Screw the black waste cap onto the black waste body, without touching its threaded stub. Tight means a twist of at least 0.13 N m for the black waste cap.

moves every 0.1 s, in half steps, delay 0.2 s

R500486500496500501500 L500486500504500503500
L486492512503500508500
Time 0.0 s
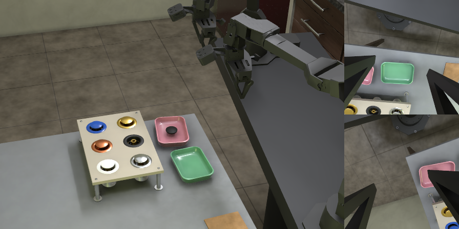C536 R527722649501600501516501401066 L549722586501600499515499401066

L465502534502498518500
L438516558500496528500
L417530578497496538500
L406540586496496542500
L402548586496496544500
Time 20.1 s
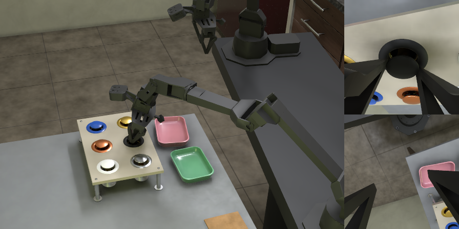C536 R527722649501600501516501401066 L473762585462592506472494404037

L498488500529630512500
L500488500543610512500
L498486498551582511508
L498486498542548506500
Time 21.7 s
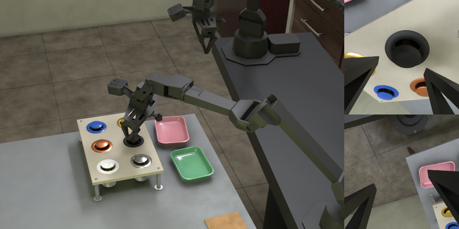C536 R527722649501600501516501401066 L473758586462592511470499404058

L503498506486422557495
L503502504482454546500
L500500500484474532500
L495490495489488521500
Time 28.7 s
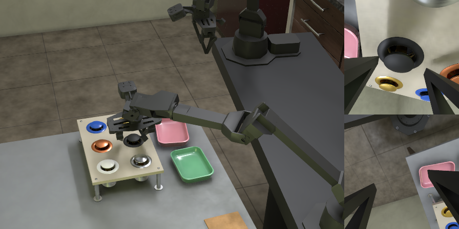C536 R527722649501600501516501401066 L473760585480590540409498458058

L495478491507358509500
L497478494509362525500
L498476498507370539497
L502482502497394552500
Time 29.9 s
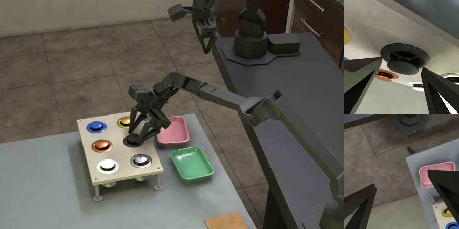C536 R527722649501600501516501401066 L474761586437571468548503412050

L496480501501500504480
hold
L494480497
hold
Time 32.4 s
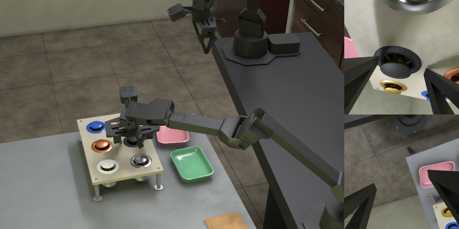C536 R527722649501600501516501401066 L473763584486587546404498473058

L490452499503360506500
L493476491507360511500
L495478493509362525500
L498478498507370539497
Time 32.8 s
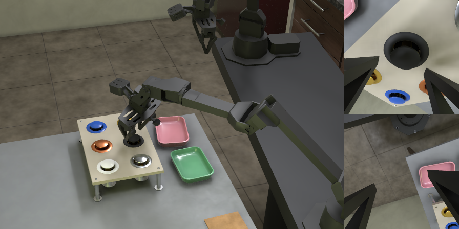C536 R527722649501600501516501401066 L473759586467593517450499413058

L502488502497392552500
L503500504486420557494
L499500506481450550500
L498496502483474536500
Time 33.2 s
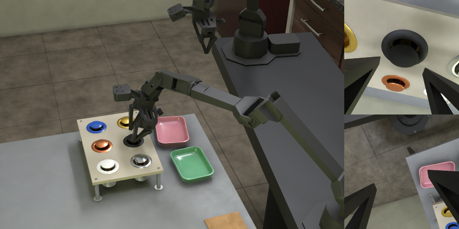C536 R527722649501600501516501401066 L473759584450586488528503404055

L494488497487488520500
hold
hold
hold
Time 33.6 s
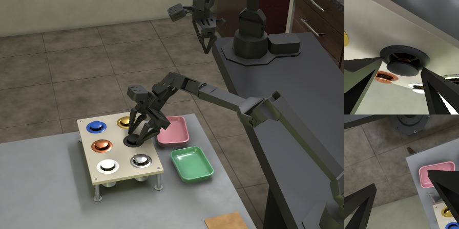C536 R527722649501600501516501401066 L474761586438571468548502412050

L491482495501498504480
hold
hold
L492484497
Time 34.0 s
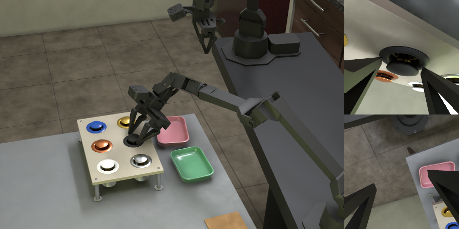C536 R527722649501600501516501401066 L474761586437570466548501412049

L488474496509510493500
L484454496520530474500
L484446496524562457490
L484444496519594450500
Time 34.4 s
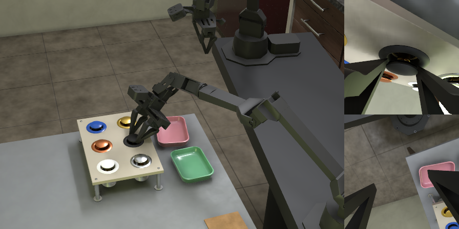C536 R527722649501600501516501401066 L474761586438572468546500411037

L484444498510618457500
L486444498502630472500
L488456500500634486500
L492476499501636496500
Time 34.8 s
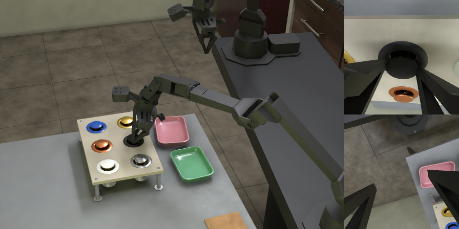C536 R527722649501600501516501401066 L474762585458591500490495401037

L496488497510636503500
L496490499523636511500
L498490498541622514500
L500490500557598512500
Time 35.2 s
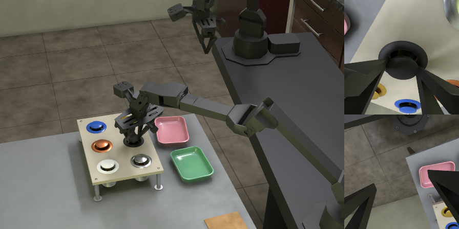C536 R527722649501600501516501401066 L474763585475593526418494442037

L498488500556566507508
L496484497540536503500
L494468499512504504521
L488440500485476508500
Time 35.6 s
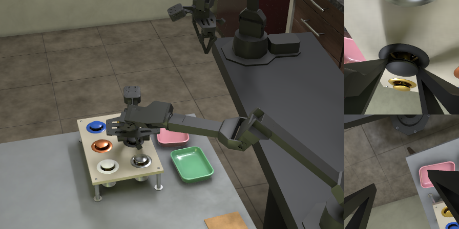C536 R527722649501600501516501401066 L475764585494581559400497494037

L489420509467444508500
L490406515459412507500
L490402517467386502500
L492416513484370500500
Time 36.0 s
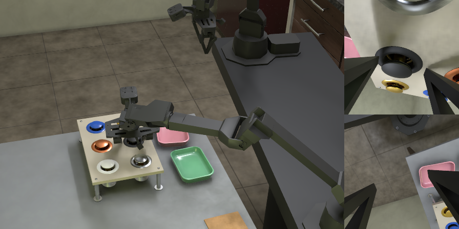C536 R527722649501600501516501401066 L473763584487586549403499476058

L490442503496362501500
L487464494505360507500
L487472494509360519500
L490472497510364534500
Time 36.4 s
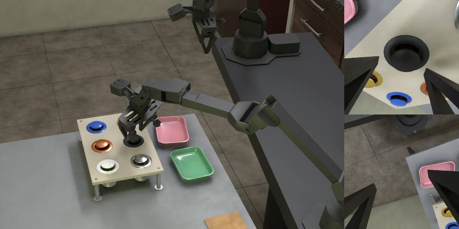C536 R527722649501600501516501401066 L474760586468593518448498415058

L496476503504378547497
L501490506492402557500
L503496506485432554495
L499492506482460546500
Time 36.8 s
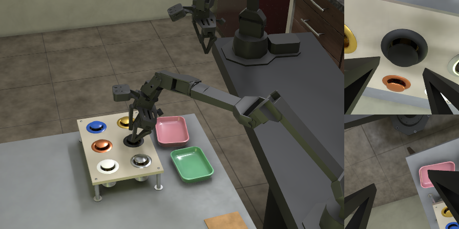C536 R527722649501600501516501401066 L473759584450586489526502403055

L496488501486482530500
L492484497492492517500
hold
hold
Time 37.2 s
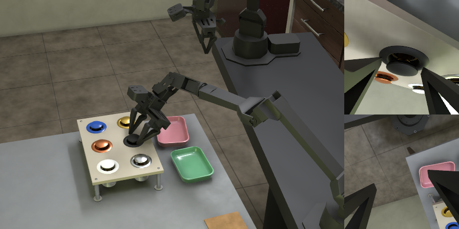C536 R527722649501600501516501401066 L474761586438572468547502412050

hold
L494480499501500504480
hold
L494480497501498504500
